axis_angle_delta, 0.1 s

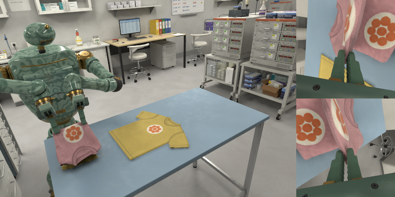R 607 -63 136, 62 8 -78, 79 -8 61, 8. L 610 55 136, 61 -8 -78, -79 2 -62, 6. Base. Camera 1441 -70 606, -78 45 -43, 53 85 -7

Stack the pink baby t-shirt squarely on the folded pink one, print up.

right position: -1.1 0.0 -1.5; rotation: -0.14 0.99 0.00 1.2; gripper: 0.8
left position: -1.1 0.1 -1.4; rotation: 0.17 0.99 0.00 0.7; gripper: 0.5
